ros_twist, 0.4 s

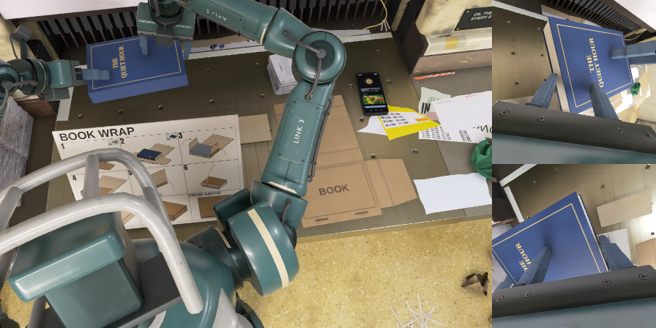R 525 -262 353, 22 11 -97, -47 -86 -20, 79. L 539 -96 351, 23 -70 -67, -62 -64 46, 54. Base. Camera -134 -102 1038, 41 -22 -88, -50 -87 -2

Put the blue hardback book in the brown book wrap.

right_twist: {linear: {x: 0.000, y: 0.001, z: 0.001}, angular: {x: 0.00, y: 0.00, z: 0.00}}
right_gripper: {position: 0.076}
left_twist: {linear: {x: 0.000, y: 0.000, z: 0.000}, angular: {x: 0.00, y: 0.00, z: 0.00}}
left_gripper: {position: 0.051}
cmd_vel: {linear: {x: -0.005, y: -0.005}, angular: {z: 0.000}}
